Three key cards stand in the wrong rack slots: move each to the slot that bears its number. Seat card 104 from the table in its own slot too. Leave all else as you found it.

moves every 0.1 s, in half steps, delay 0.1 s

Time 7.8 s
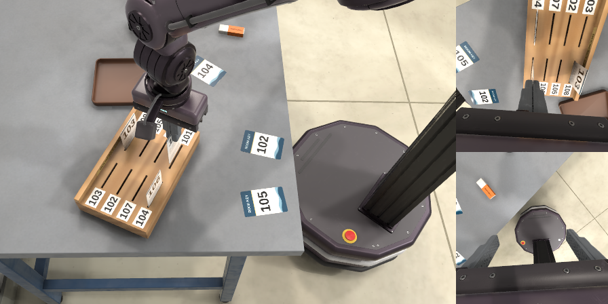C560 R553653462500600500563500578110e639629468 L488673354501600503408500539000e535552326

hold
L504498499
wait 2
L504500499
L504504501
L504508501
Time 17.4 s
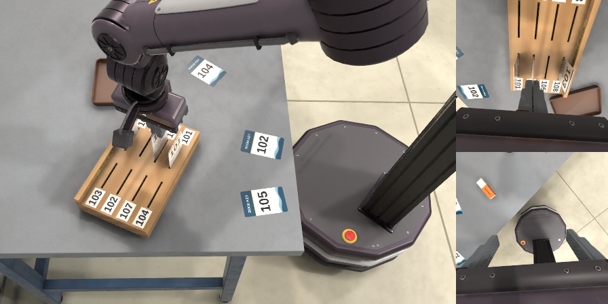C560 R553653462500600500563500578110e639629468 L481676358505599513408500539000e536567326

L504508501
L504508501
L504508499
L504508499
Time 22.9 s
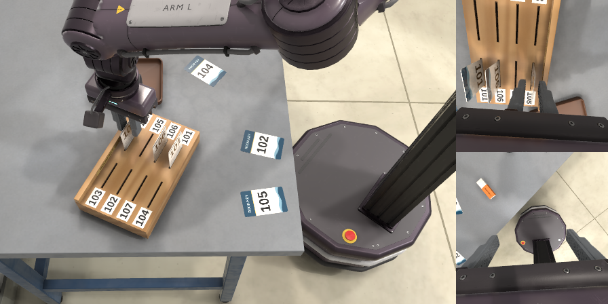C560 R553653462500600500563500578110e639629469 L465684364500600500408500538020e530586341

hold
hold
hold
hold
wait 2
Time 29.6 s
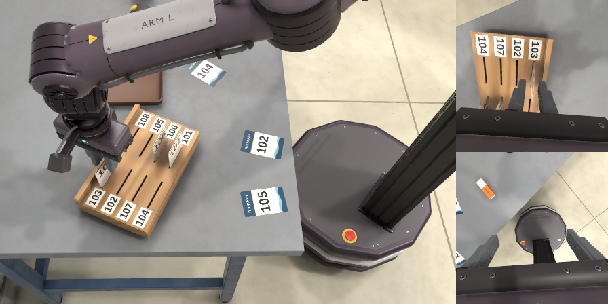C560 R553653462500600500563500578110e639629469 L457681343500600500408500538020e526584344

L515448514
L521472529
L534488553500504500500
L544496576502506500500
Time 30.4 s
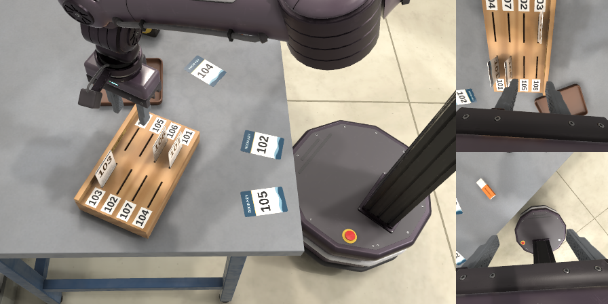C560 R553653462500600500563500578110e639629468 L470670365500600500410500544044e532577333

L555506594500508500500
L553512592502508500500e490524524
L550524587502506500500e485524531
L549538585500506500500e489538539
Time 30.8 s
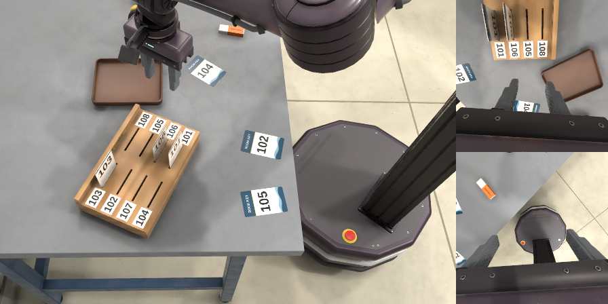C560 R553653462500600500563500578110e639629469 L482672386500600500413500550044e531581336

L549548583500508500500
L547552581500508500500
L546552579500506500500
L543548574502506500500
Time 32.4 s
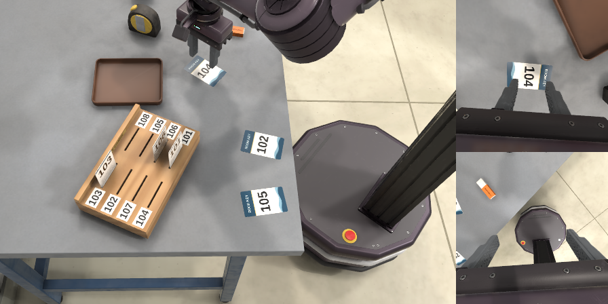C560 R553653462500600500563500578110e639629469 L499695418500600500418500557044e531600354

L502540500
L502532500
L502518500
L504512499
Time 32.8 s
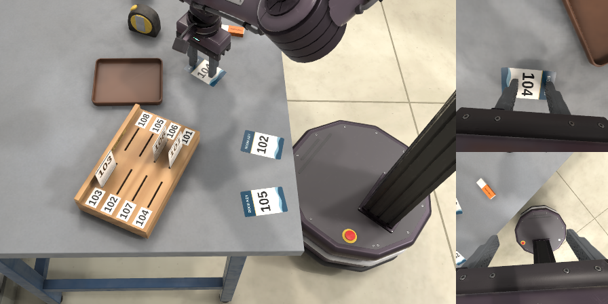C560 R554653462500600500563500578110e639629469 L499702418500600500418500557044e532603357

hold
hold
hold
L520512497500500500500
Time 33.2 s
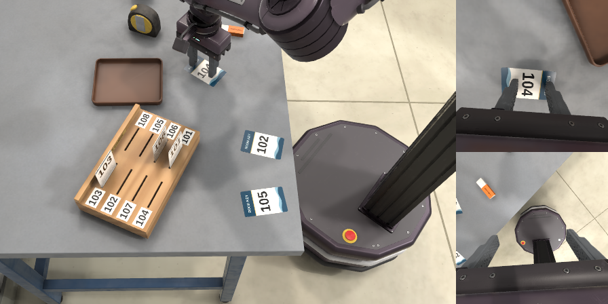C560 R554653462500600500563500578110e638629468 L499702418500600500418500557044e532603358

L539512493500498500500
L563512489500496500500
L576512484500496500500
L578512484500496500500
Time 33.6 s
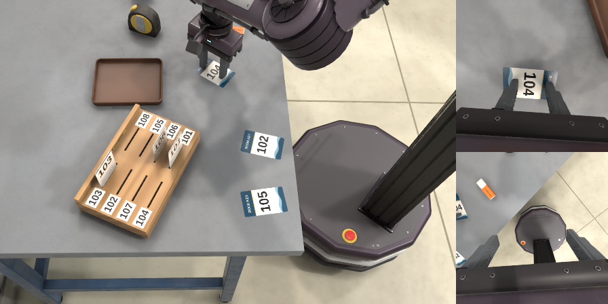C560 R553653462500600500563500578110e638629468 L507702417499600500417499555044e534603354

L582512481500494498500
L580512482500494500500
L580512484500496500500
L580512484500496500500
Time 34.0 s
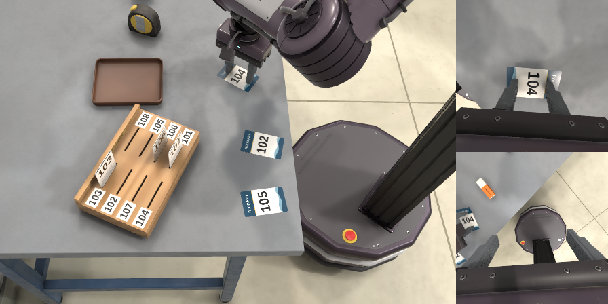C560 R554653462500600500563500578110e639629468 L522702414499600500415500552044e537602347

L580512482500494500500
L580512482500494500500
L580512482500496500500
L569512486500496500500
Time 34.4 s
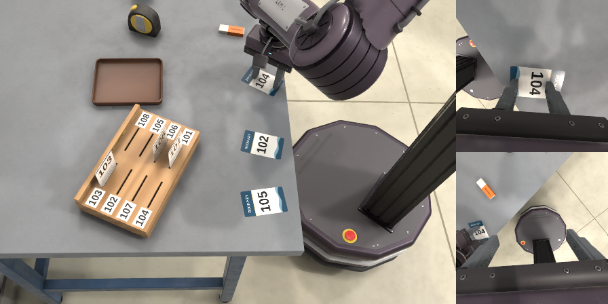C560 R554653462500600500563500578110e638629468 L538702411500600500413500549044e541601341

L551512489
L533510490500498498500
L517510493
hold
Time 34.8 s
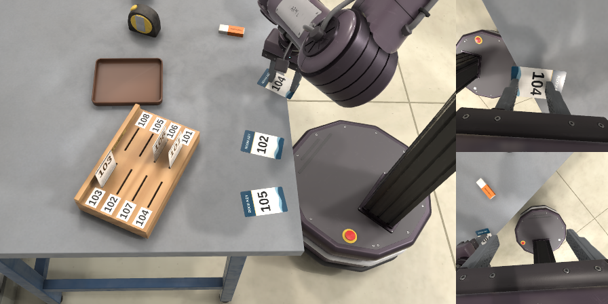C560 R554653462500600500563500578110e638629468 L545702409500600500412500547044e543601339

hold
L515510491
L518510489
hold
hold
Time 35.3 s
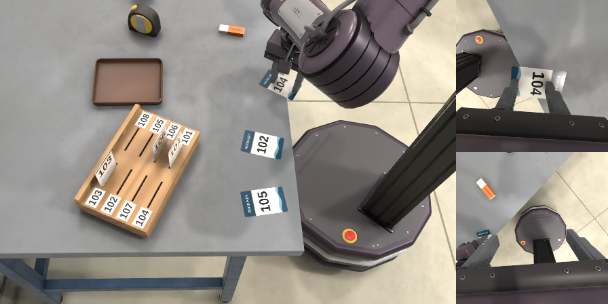C560 R553653462500600500563500578110e638629468 L546702408500600501412499547044e543601338

L509510494
hold
L509508494
L509498494
L507486495500500500488
L504476497503500504500
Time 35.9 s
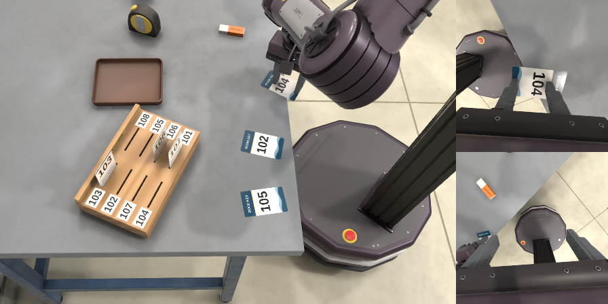C560 R553653462500600500563500578110e638629468 L547702408500600500412500547044e544600338

L506476497507502505500
L512484498517504507500
L515492495524504512500
L517494493529506515500
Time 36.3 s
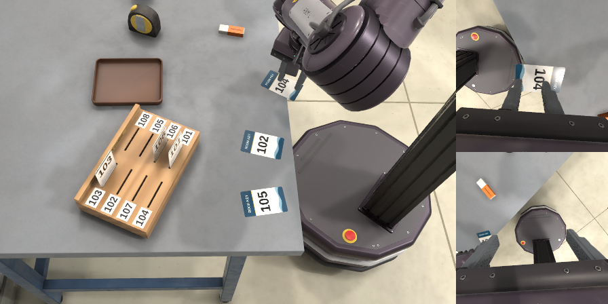C560 R553653462500600500563500578110e638629468 L549698407496599510413491548032e543594333

L517494493532506519500
L517494493530506521500
L515496491526506522500
L515498493525504524500
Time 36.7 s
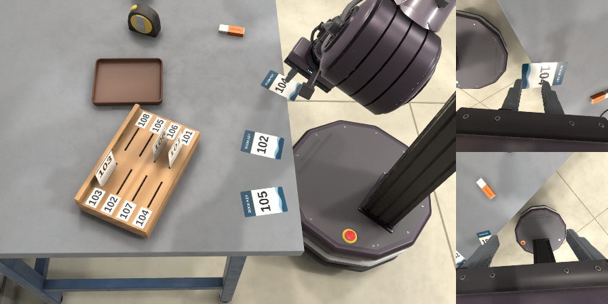C560 R554653462500600500563500578110e638629468 L552697405484594531417470548032e544584325

L515500491525504528500
L515502491522504531500
L515504493520502531500
L511508496517498529500
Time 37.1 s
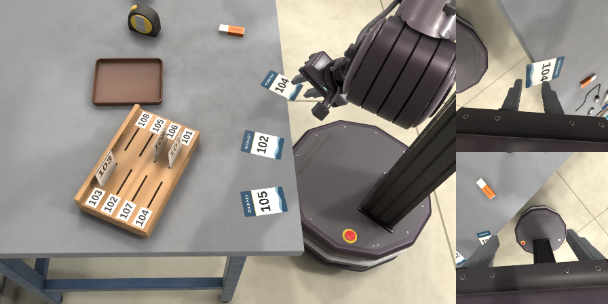C560 R553653462500600500563500578110e638629468 L555697403467581548428446543032e550587323

L508510497515496530500
L506512499514494532500
L504512501512492534500
L504514499510492533500
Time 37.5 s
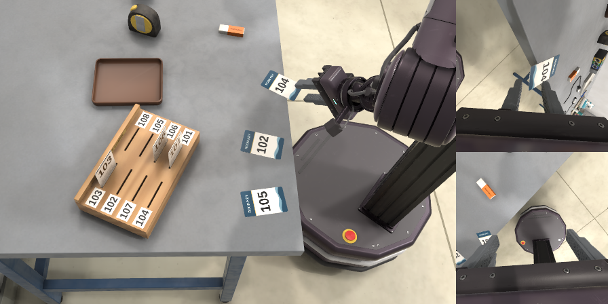C560 R553653462500600500563500578110e638629468 L556700403448565555442426533032e562598324

L504514499509492531500
L502510502508492525500
L502506502505494517500
L502502500502496510500
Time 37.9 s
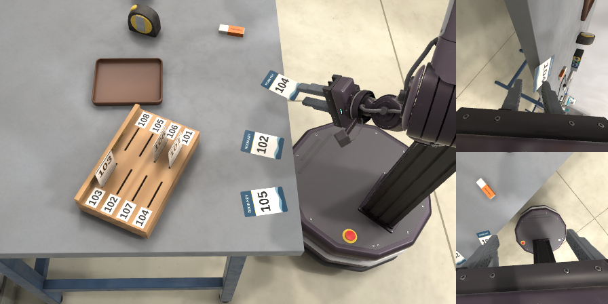C560 R554653462500600500563500578110e638629468 L556702403432548555457413524032e575609329

hold
L502500500500500500500
hold
hold
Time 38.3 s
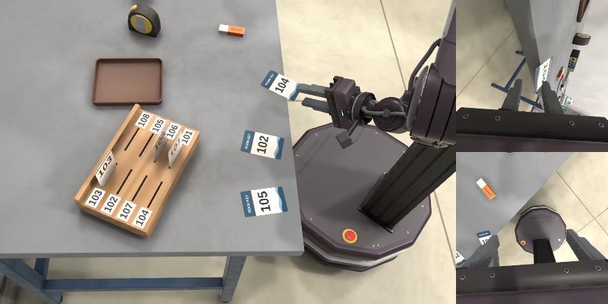C560 R553653462500600500563500578110e638629468 L556703403431546555460412523032e578611331

hold
L500500500
L498502500
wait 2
L491498508
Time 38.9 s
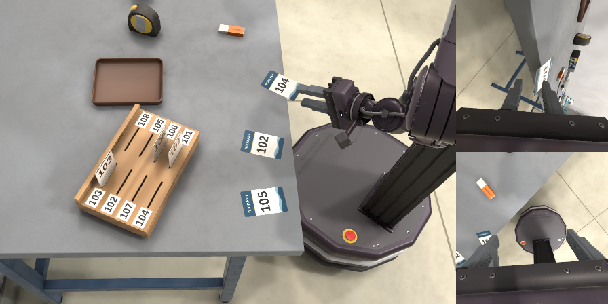C560 R553653462500600500563500578110e638629468 L555703403431546555459412523032e578611331

L478498514
L471496517
L471492519
L482480511
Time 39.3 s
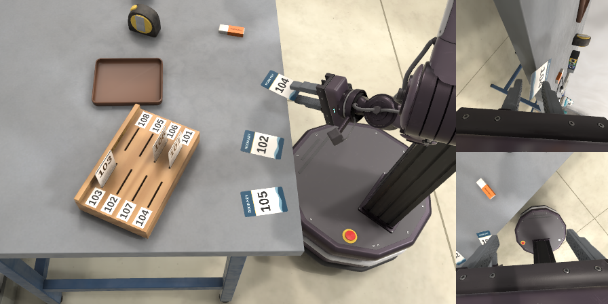C560 R554653462500600500563500578110e638629468 L551703405431546555459412523032e576611332

L491466506
L496462503
L498468502e480486489
L500482502
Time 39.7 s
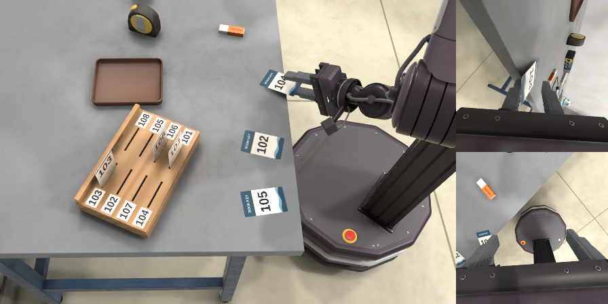C560 R553653462500600500563500578110e638629468 L548697407431547555459412524032e572608329

hold
L502498500
L502498500502500500468
hold
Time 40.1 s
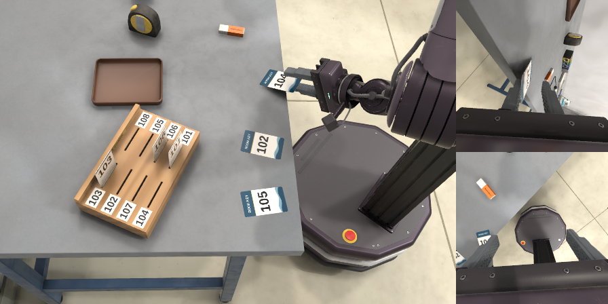C560 R553653462500600500563500578110e638629468 L547695407431547555459412524032e570607329

hold
hold
hold
hold
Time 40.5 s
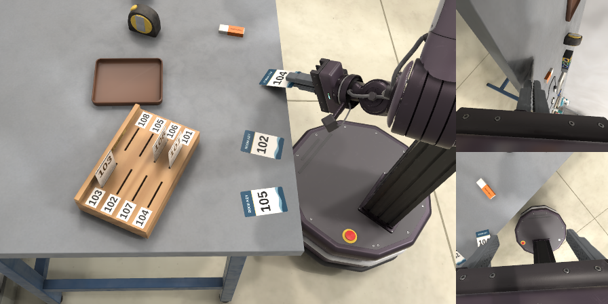C560 R553653462500600500563500578110e638629468 L547695407431546555459412523000e570607328

hold
hold
L502484500
L500468498
L492464487497498496500
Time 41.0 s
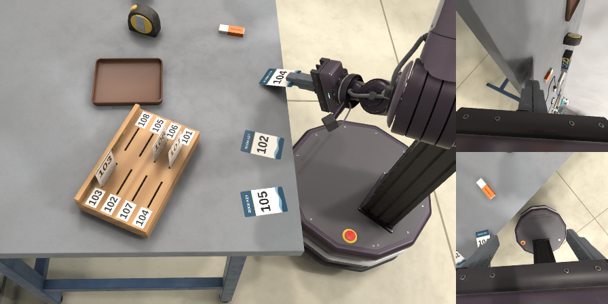C560 R553653462500600500563500578110e638629468 L547693407431546555459412523000e570606328

L481464473494498489500
L464460456489496482500
L449458440486494478500
L441458431485494474500
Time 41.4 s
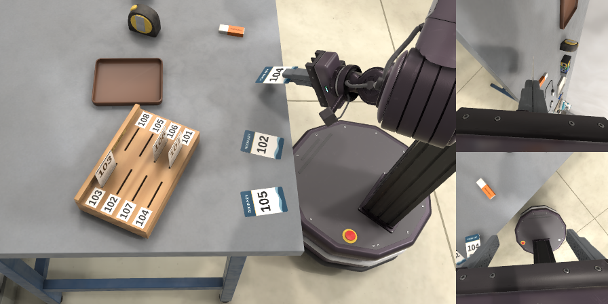C560 R554653462500600500563500578110e638629468 L542685401434555551451417526000e560595322

L439456430483494473500
L439456430483494473500
L437458430485494472500
L435460430485496472500
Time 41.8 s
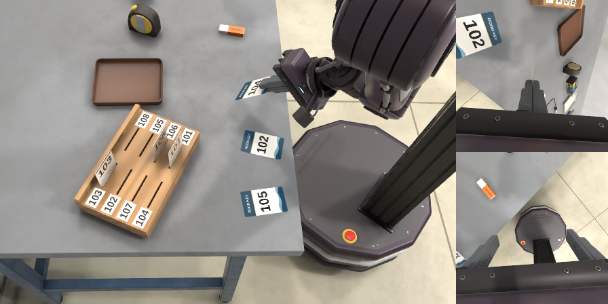C560 R553653461500600500563500578110e638629468 L528676385445573540434433533000e540564322

L435460428485496472500
L434460426485496472500
L434462424487498472500
L434464424489498470500
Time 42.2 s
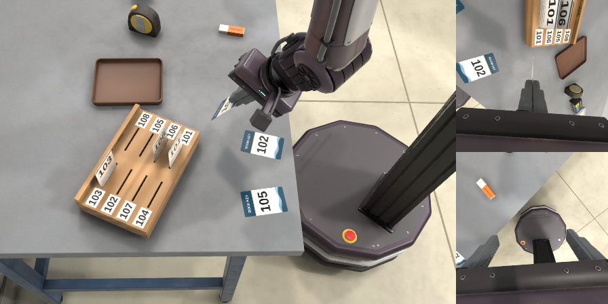C560 R553653462500600500563500578110e639629469 L513667370462587530421452538000e531532335

L434464426489496470500
L433468429489496471500
L432474427489498471500
L434486424491498471500
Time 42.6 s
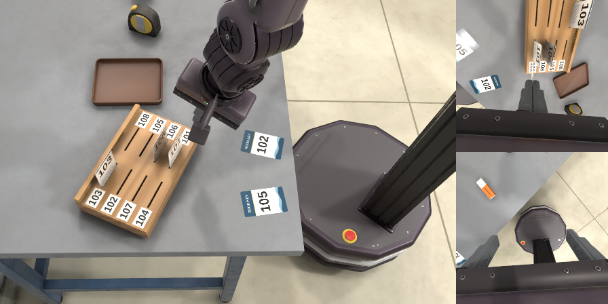C560 R554653462500600500563500578110e639629469 L497660353482596521411475539000e532520342

L437496428491498473500
L449510442492500479500
L464524458496500487500
L482544477497498492500e475564496
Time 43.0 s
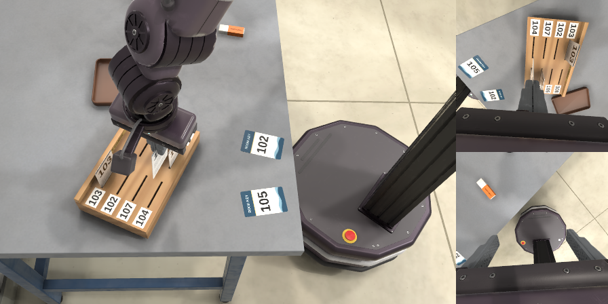C560 R553653462500600500563500578110e639629468 L482659338502599514408496539000e528527343

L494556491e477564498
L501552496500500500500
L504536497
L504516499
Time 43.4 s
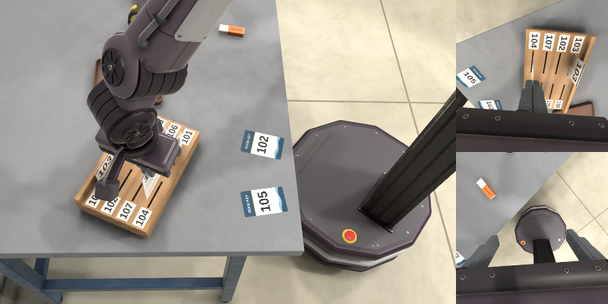C560 R553653462500600500563500578110e639629469 L479671334506599513408500539000e524540342

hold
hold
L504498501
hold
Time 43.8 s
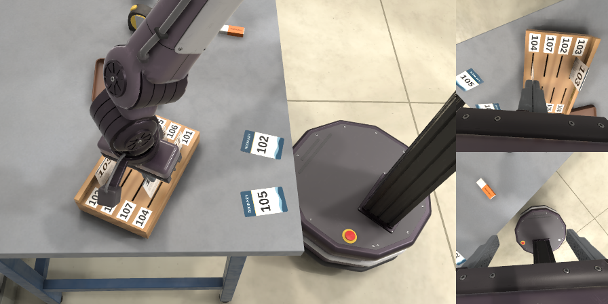C560 R553653462500600500563500578110e639629468 L479673334505599513408500539000e523542341

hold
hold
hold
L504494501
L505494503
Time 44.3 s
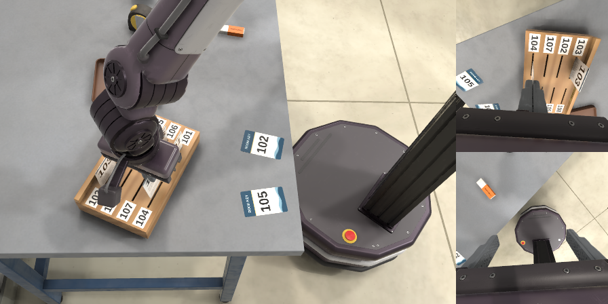C560 R553653462500600500563500578110e639629468 L479673334505599513408500539000e523542341

hold
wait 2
L504496499
Le509508484
Le516514473
